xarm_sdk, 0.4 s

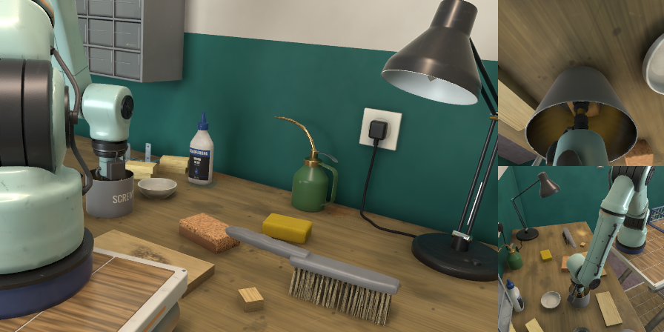R 667 84 26, 0 0 -100, 85 -53 0, 40. Camera -117 -438 385, 92 26 -28, 30 -95 8
arm.set_servo_cartesian([666.9, 84.5, 25.6, -179.9, -0.1, 57.7])
arm.set_gripper_position(850)

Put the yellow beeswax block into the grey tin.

arm.set_servo_cartesian([667.6, 84.0, 34.2, -179.9, 0.3, 57.7])
